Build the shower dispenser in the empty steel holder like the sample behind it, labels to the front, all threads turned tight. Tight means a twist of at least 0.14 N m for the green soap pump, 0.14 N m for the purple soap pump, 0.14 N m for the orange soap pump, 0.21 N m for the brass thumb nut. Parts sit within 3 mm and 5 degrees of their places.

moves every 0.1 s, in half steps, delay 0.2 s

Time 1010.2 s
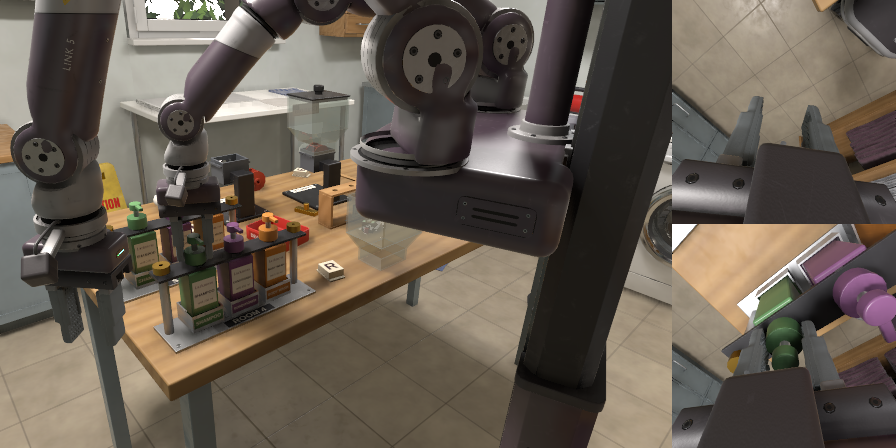C524 R444600431500600500596500529035e494495443 L431595367500600500600500494041e461474371

hold
R502498500500502500500
hold
hold
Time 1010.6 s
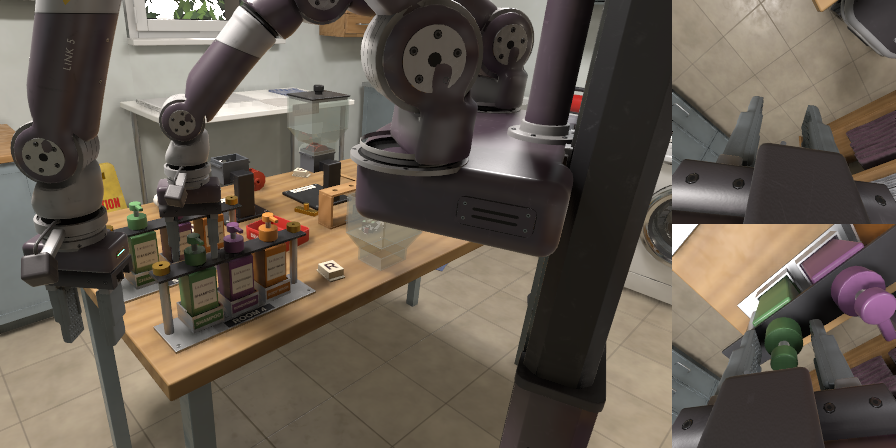C524 R444600431500600500597500526050e494495443 L431595367500600500600500494041e461474371

hold
R504488502 L502498500500500500518
R504476502 L504498500500500500535
R502454500
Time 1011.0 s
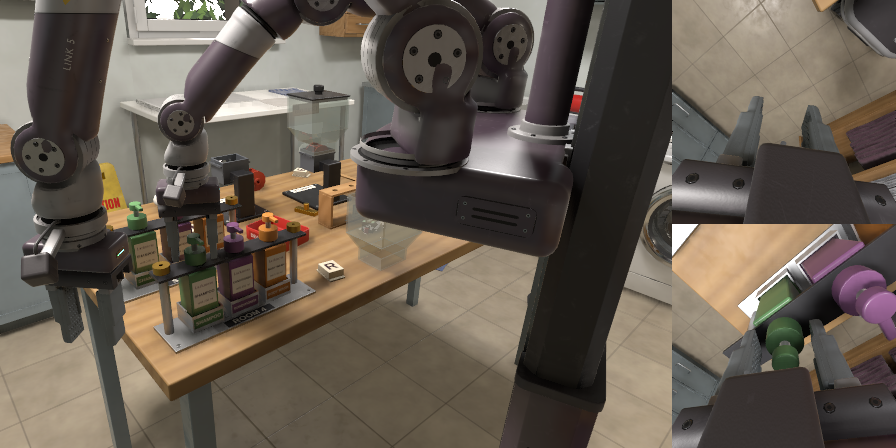C524 R444600431500600500597500526050e494495443 L431595367500600500600500494041e461474371

R504434500 L504498502500500500517
R508412502
R522400506500500500516
R554414516
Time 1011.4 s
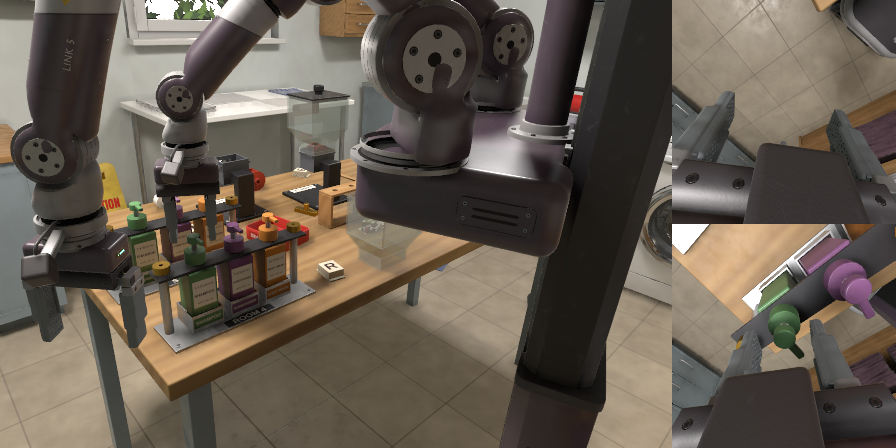C524 R444589431500600500597500526050e495489444 L431596367500600500600500494094e461474371

R590440523500500498528
R610464529
R614478529500500498509
R600488527
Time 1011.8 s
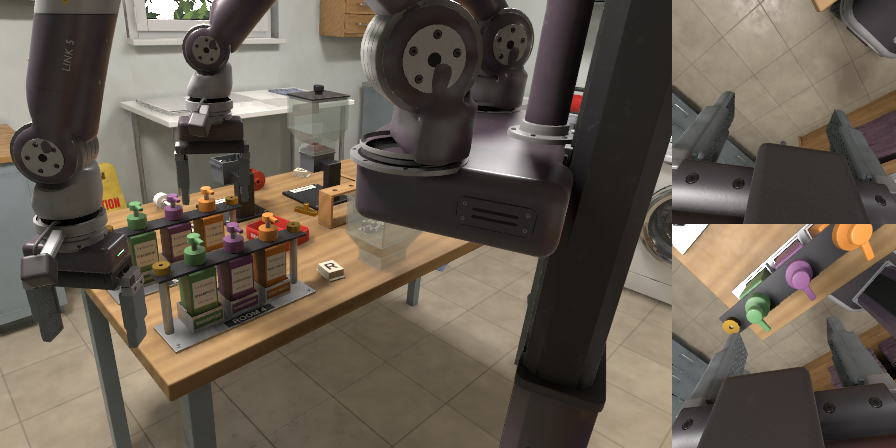C524 R456574434499600500597501526081e504471446 L431596367500600501600500494094e461474371

R580492522500500498503
R556494516 L500498500
R536496510
R518498506
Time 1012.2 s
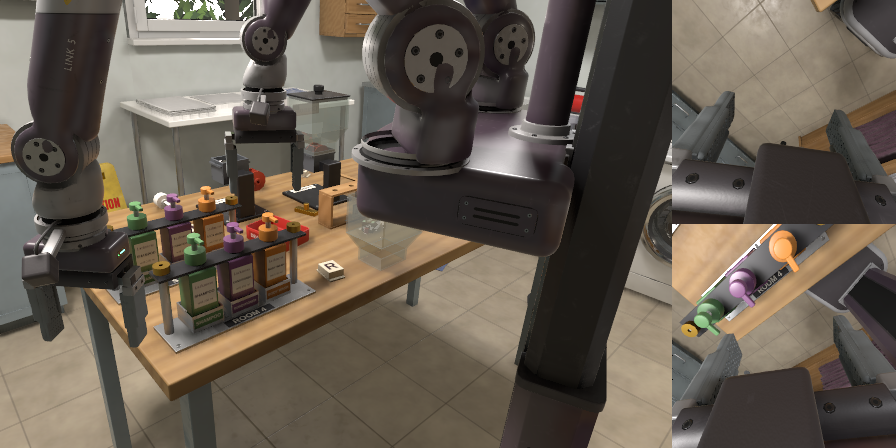C524 R475571439499600499597501526093e516459449 L432595367500600501600500494094e461474371

hold
hold
hold
R504498500
hold
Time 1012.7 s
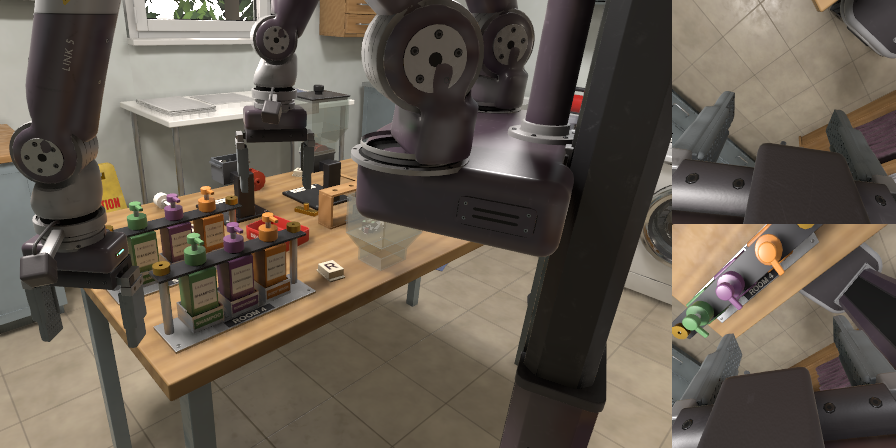C524 R478571440500600500597500526093e518457450 L431595367500600500600500494094e461474371

L504496502
R504500500
hold
hold
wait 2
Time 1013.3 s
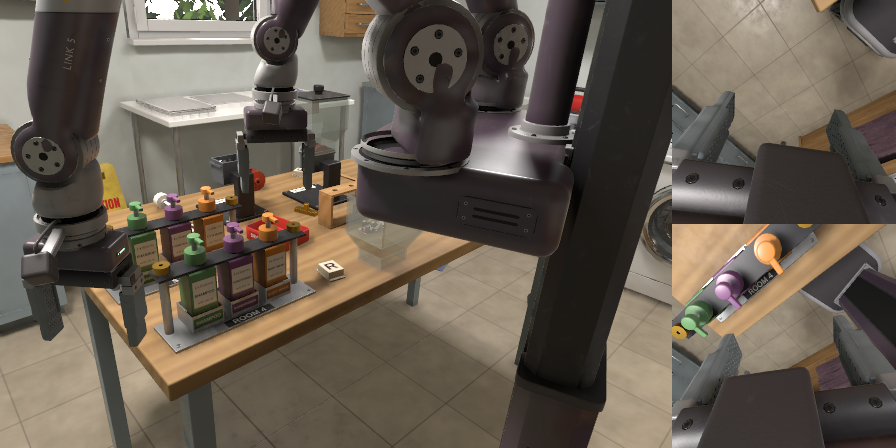C524 R478571440500600500597500526093e518457449 L431595367500600500600500494094e461474371

hold
hold
hold
hold
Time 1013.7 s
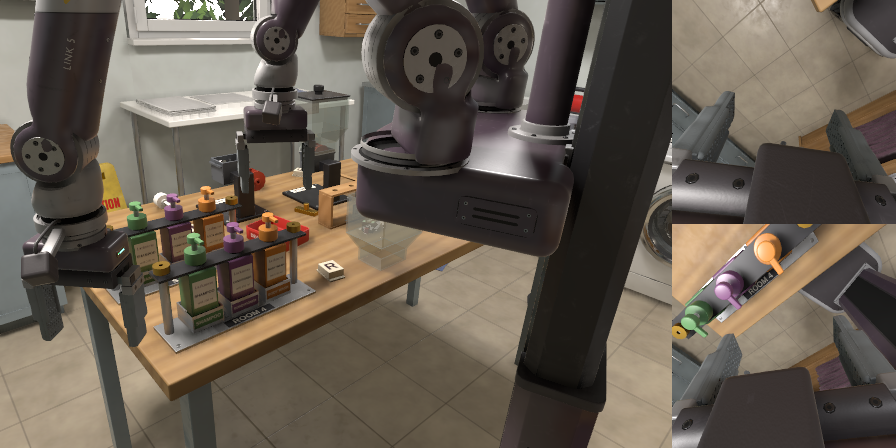C524 R478571440500600500597500526093e518457449 L431595367500600500600500494094e461474371

hold
hold
hold
hold
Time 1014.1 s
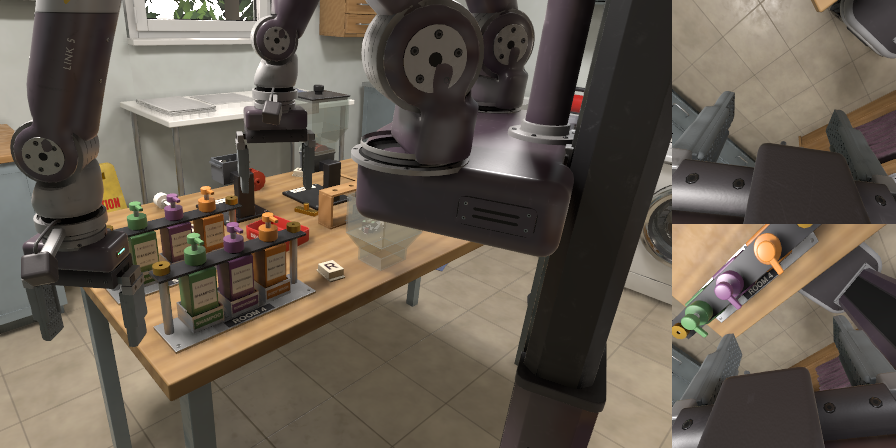C524 R478571440500600500597500526093e518457449 L431595367500600500600500494094e461474371

done
